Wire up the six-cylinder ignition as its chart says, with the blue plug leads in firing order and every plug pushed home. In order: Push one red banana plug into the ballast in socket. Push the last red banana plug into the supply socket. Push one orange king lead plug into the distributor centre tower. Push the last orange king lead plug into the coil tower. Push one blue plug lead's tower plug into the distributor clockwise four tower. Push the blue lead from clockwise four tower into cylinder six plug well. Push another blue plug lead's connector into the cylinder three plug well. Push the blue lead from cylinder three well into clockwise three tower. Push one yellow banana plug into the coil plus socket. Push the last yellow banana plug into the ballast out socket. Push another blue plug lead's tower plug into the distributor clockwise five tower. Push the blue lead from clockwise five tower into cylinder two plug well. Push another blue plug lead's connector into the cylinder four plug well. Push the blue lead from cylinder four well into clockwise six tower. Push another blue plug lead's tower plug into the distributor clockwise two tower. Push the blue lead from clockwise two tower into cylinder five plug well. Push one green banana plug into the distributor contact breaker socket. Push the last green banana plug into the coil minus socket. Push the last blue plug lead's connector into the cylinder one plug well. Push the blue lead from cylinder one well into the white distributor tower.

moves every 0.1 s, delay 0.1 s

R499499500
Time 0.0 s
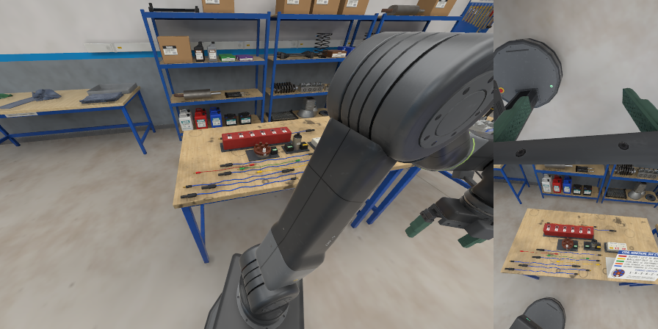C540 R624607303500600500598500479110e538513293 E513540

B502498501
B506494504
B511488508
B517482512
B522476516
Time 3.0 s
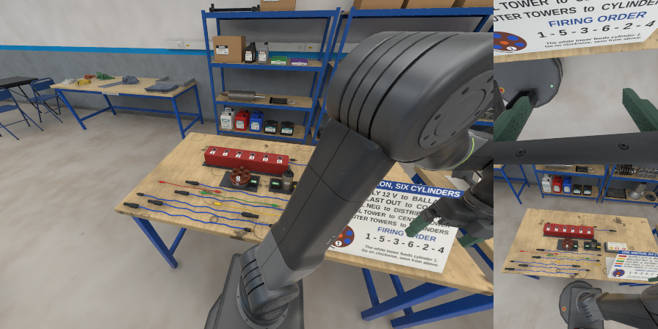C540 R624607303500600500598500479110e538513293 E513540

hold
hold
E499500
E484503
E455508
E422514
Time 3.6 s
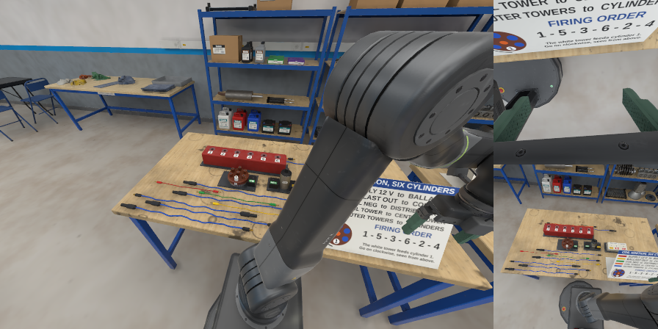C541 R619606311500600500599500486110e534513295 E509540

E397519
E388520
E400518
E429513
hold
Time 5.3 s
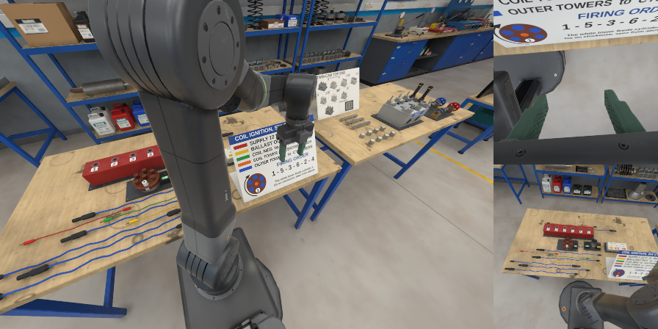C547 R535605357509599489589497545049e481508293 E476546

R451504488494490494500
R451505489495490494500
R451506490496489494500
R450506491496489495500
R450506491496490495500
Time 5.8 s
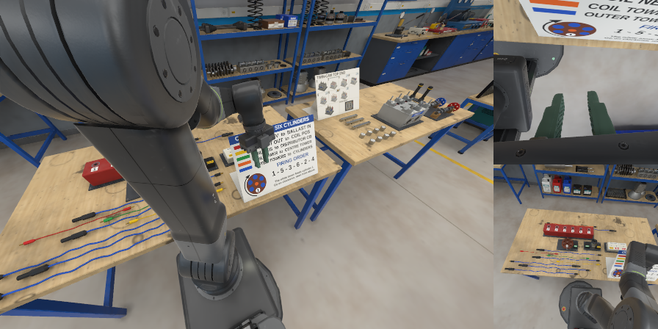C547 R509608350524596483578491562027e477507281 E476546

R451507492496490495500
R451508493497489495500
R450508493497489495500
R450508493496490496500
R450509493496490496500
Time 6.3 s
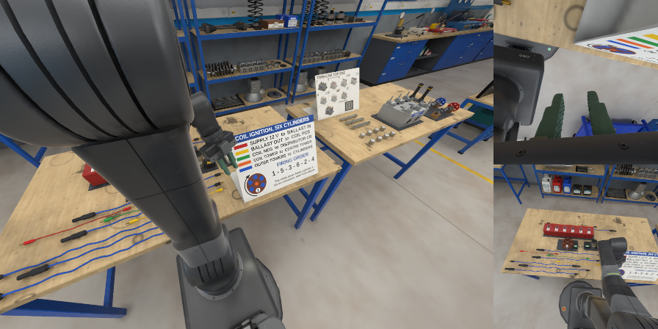C547 R482611346539591484562487577027e477507282 E476546

R450510494496489496500
R449510494496489496500
R449510494496490496500
R450511494496490496500
R450512495496489497500
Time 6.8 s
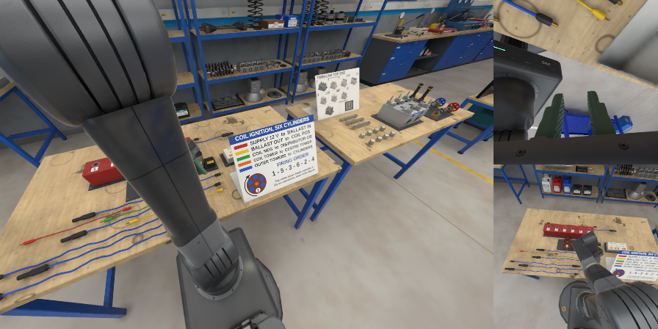C547 R455617342551585487544487589027e464509292 E476546

R450512495496489497500
R450511495496489496500
R450512495496489496500
R451513495495489496500
R451513495495489495500
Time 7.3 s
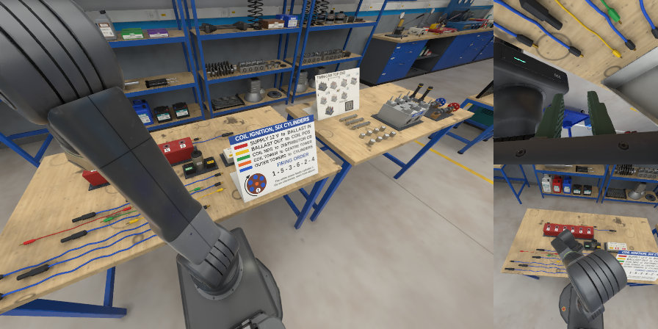C547 R428623339560580494523490597027e442515299 E476546

R451514495496489495500
R452514495497488495500
R453514496497488495500
R453514496497488495500
R454515496498488495500
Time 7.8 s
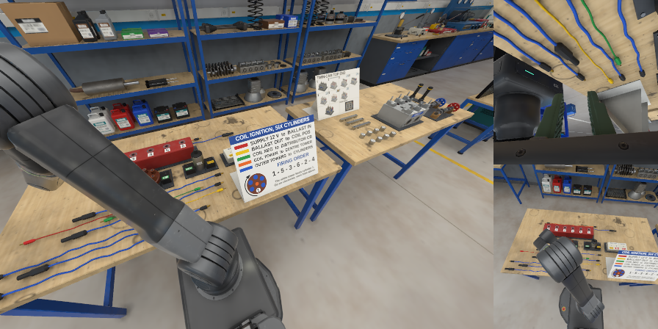C547 R401630336569572503500496600027e418527299 E476546

R455515495498487495500
R455516495498487494500
R455516495499487494500
R456517495500487494500
R457517495501486494500
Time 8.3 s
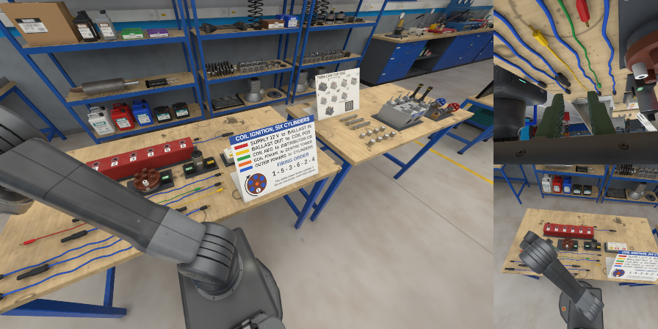C547 R376639333574564519475500597027e397545294 E476546

R459517495502486495500
R461517494502488497500
R466516494501493499500
R473514495
R486508498
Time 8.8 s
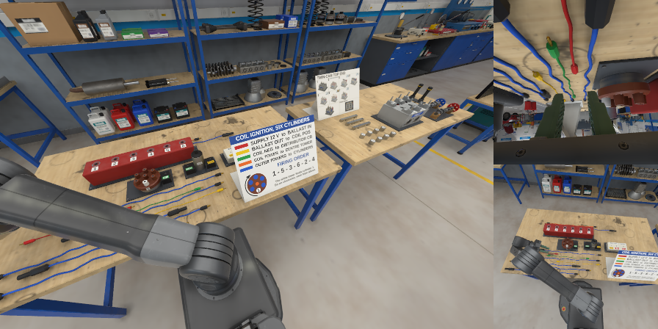C547 R354648330573558535457500590027e384563289 E476546

hold
R501499500
hold
R503500500
R512504503
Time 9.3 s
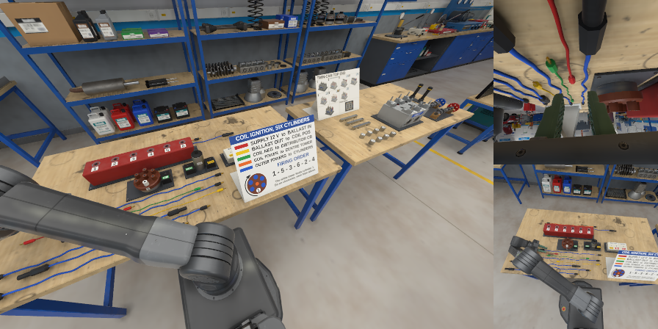C547 R352650329573559535457500590027e383564289 E476546

R523508506
R530512509
R532515510
R529516510
R525515509
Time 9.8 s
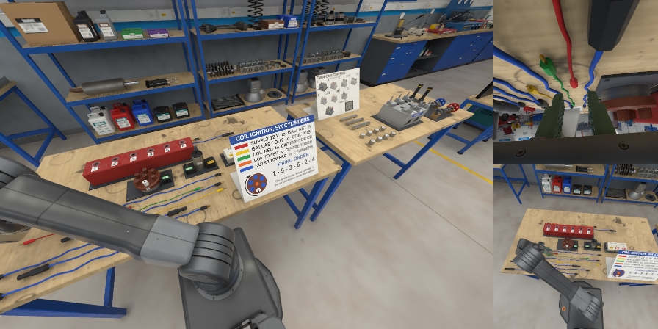C547 R365656334573559535457500590027e386559292 E476546

R520512507
R514508505
R507504503
hold
hold
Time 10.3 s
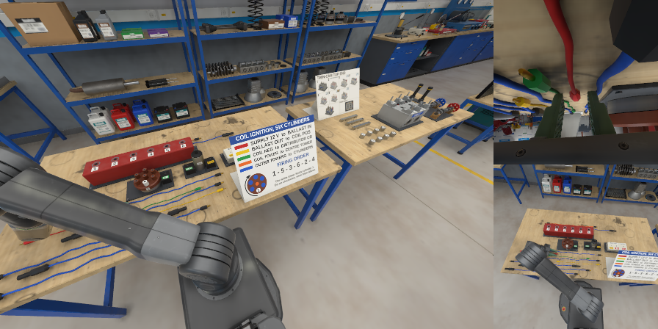C547 R372661337573559535457500590028e387559294 E476546

R502500500500500500473
hold
hold
hold
hold
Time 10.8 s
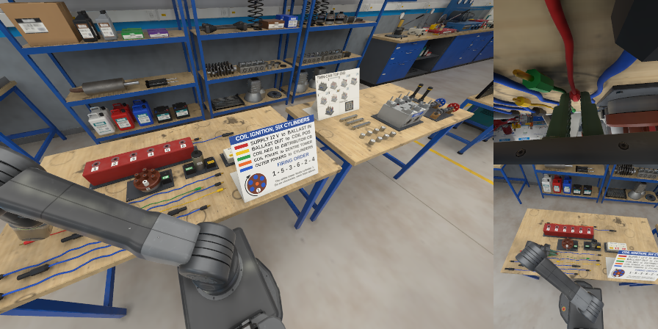C547 R372661337573559534457500590011e387559294 E476546

hold
R500498500
R499494500
R498487499
R497479497
R497480497
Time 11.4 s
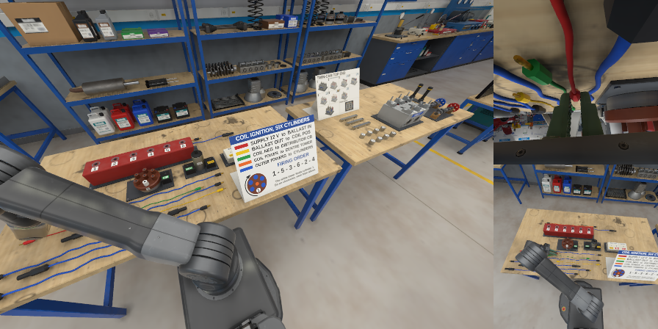C547 R372658336573559535457500590011e388556293 E476546

hold
R500497500
hold
hold
hold
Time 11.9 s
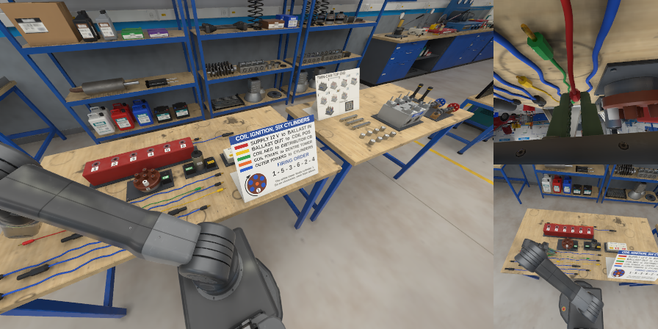C547 R371654336573559535457500590011e389555293 E476546

hold
R502499499
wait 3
R501481500499500502500
R501462500498500504500
R502452500498500507500
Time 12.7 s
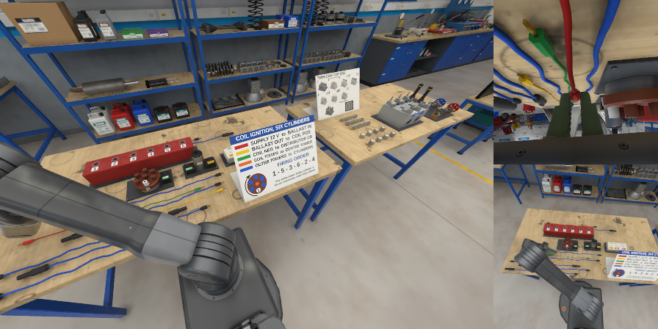C547 R371648336572560534457500590011e394549293 E476546

R502451501498500508500
R502450502497500509500
R503450503498500509500
R504451505499500511500
R504452507499500512500
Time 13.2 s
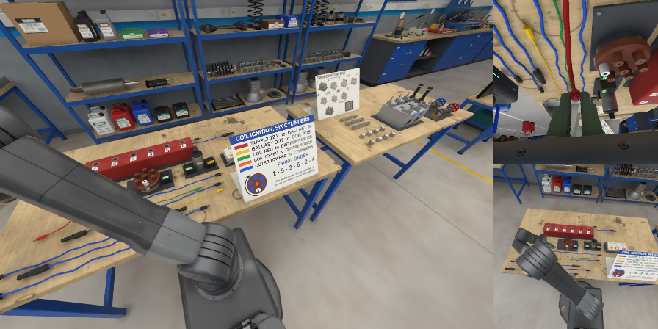C547 R371622337561573531457497590011e412530292 E476546

R505453510499501513500
R506454513499502513500
R507456516500503514500
R508458519501503515500
R510460522501503515500
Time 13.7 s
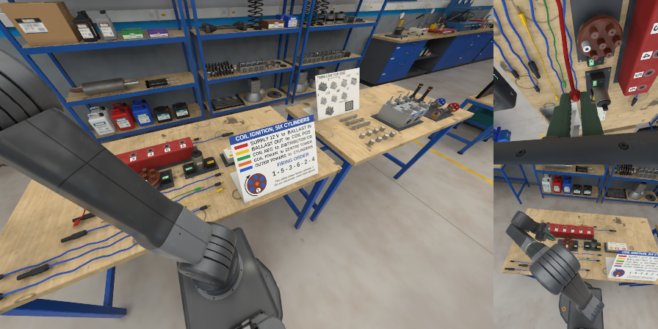C547 R374597344541587528462488592011e432518293 E476546

R511462525500503515500
R512465529500503515500
R513467532500503514500
R514470534499503514500
R515473536498503514500
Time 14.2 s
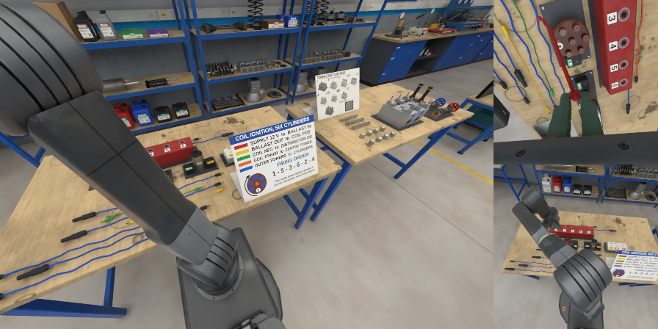C547 R379577360517595526472479594011e447513295 E476546

R516475538497503514500
R516478540496503513500
R517482541495503512500
R517485541495503512500
R518487542495504512500
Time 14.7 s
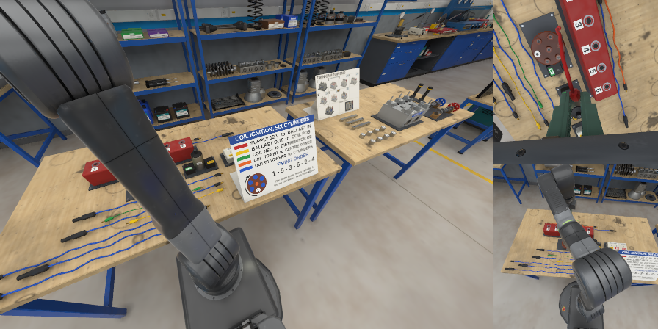C547 R387566381494598517483482597011e452513303 E476546

R519490542494504512500
R520493542494504512500
R519495540495504511500
R512497524497503507500
hold
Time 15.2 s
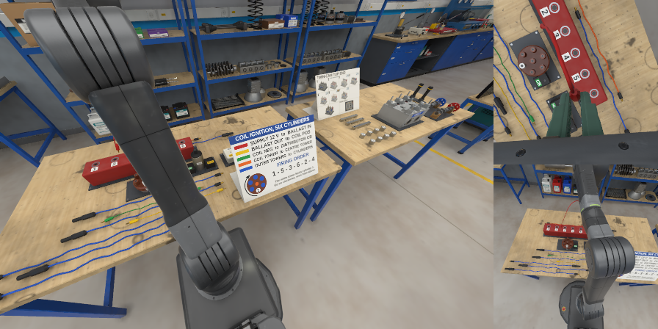C547 R396562404475596508493490599011e452517316 E476546

hold
R500499498
hold
hold
R503499502499500501500
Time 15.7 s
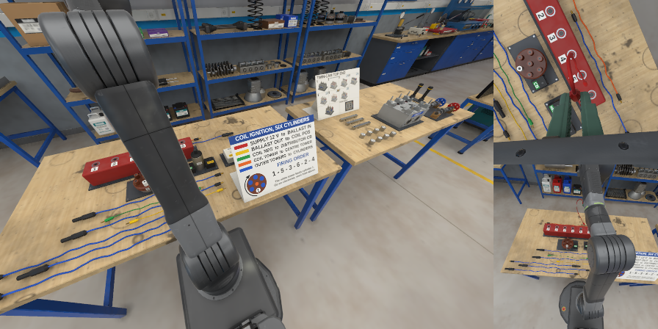C547 R396562404474596508494490599011e452517316 E476546

R510500517498502505500
R518502534496504510500
R523505542495504512500
R524507542496504512500
R525511539497505511500
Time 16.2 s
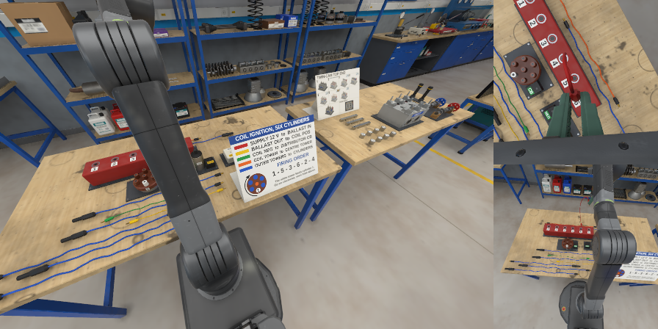C547 R404563419461592503500496600011e454522330 E476546

R526514537498505511500
R527518535499504511500
R529521533500504510500
R531525528500502508500
R532529523501501505500
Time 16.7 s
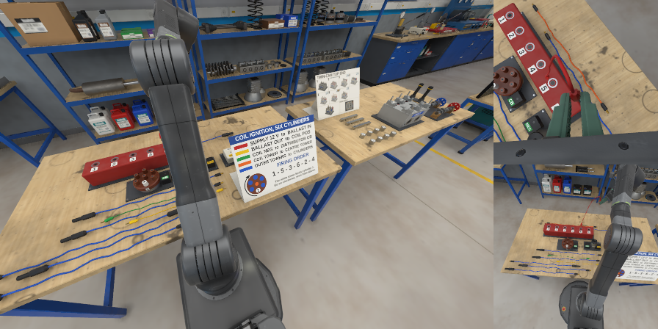C547 R418573439444583504508500600011e462530345 E476546

R533532517
R534533510500500501500
R536534501
R537534494
R535530489
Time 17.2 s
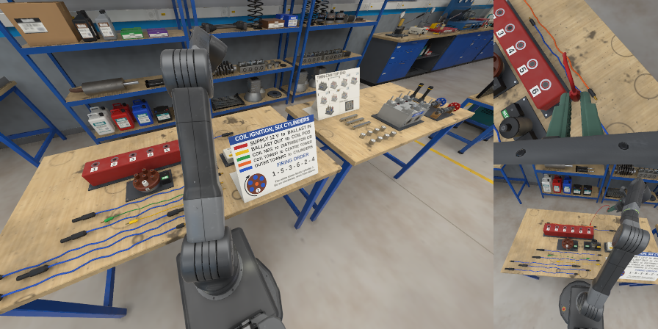C547 R437592446441580504508501600011e470533350 E476546

R532527487
R531527485
R531529484
R533531483499500499500
R535533481
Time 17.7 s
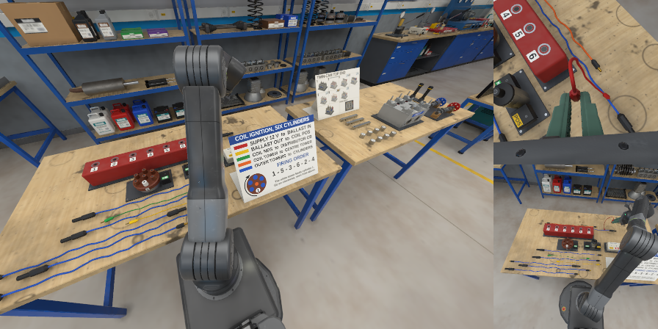C547 R455608439441580504508501600011e478531348 E476546

R536533481499500500500
R536533481
R536534482
R535534482
R533533484
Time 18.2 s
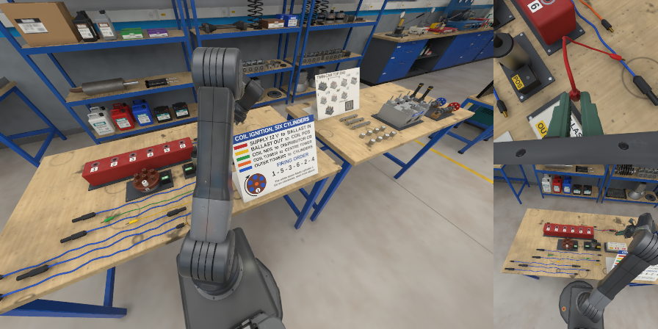C547 R475627430440580503508502600011e487534350 E476546

R531532485501500499500
R526529488
R520523490501500499500
R511513494
R503503497501500500500
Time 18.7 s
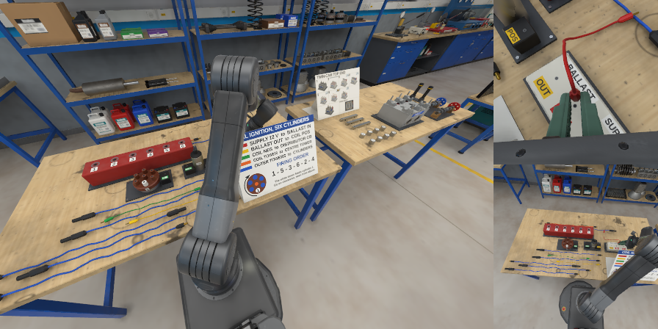C547 R489643424441581504508501600011e494538354 E476546

R500499499
hold
hold
hold
R499498498
R498498498
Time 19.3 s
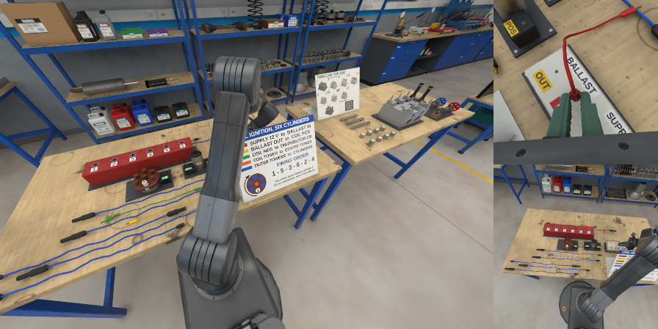C547 R490643424441581505508500600011e495538353 E476546

hold
hold
hold
R500504499
R500509498501500500500
R500510498
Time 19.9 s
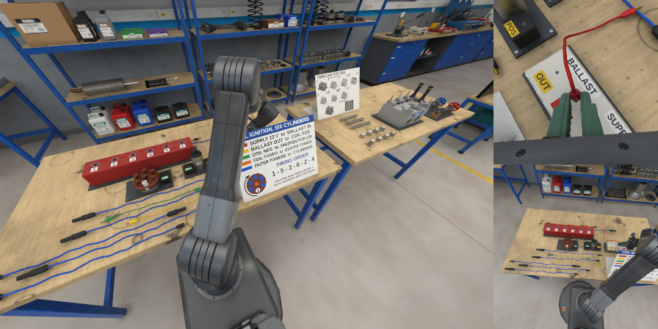C547 R490645424441580505508500600011e495538354 E476546

R500508498
R499505499
hold
hold
R499504499
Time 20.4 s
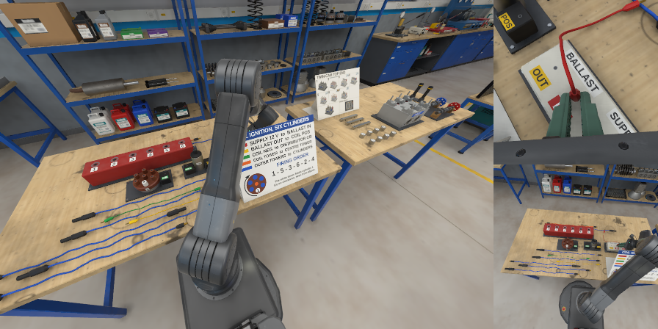C547 R490648424441580505508500600011e495539355 E476546

R500509499
R500512499
R500512499
R499510499
hold
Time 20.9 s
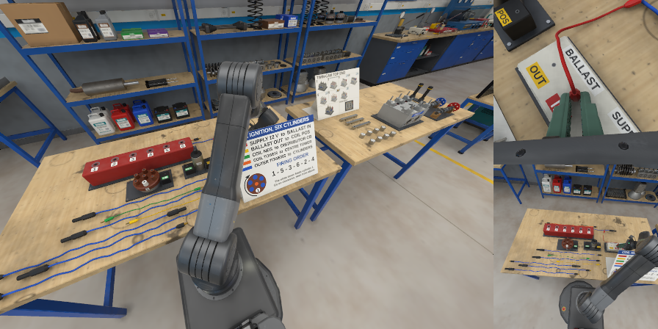C547 R490651424440580505508499600011e496541358 E476546

R499508499
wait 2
R500504499500500499500
R500500499500500500515
R500499499500500499508
R499499499500500499500
hold
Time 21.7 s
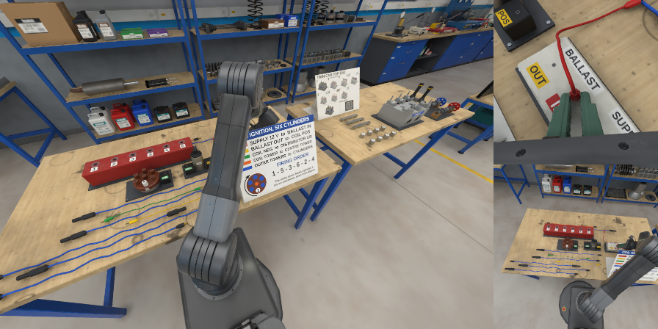C547 R490650424440580505508499600011e496541357 E476546

hold
hold
R501497498
R508488498500498498500
R514476499500495496500
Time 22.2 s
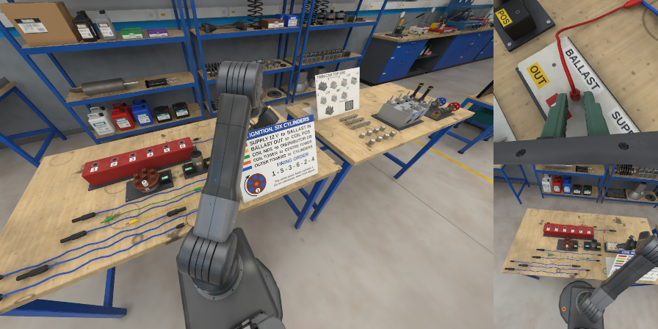C547 R491649423441580505507499600019e496540356 E476546

R513467501499492494500
R506463502498490492500
R492466501498489490500
R480471497499488489500
R469480493500487490500
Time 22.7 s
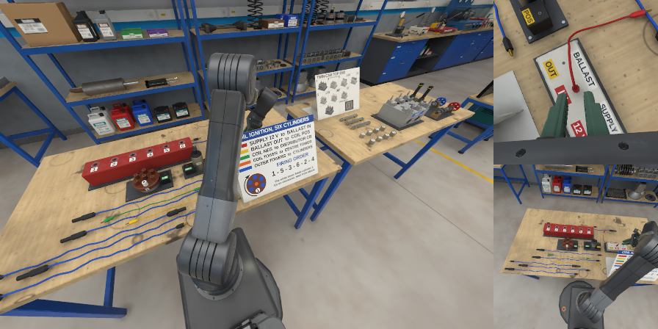C547 R491631424454589493488502599019e489534351 E476546

R464488491502487490500
R461497490503488491500
R461502489504489491500
R464502491505489492500
R469498493504490493500
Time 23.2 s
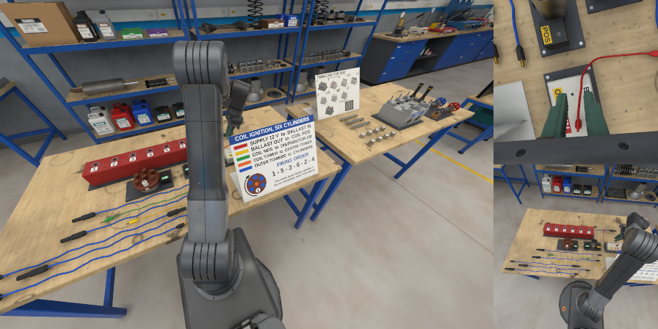C547 R471629419473596490466500594019e475528344 E476546

R482497496502494495500
R494498498501498498500
hold
hold
B500499500
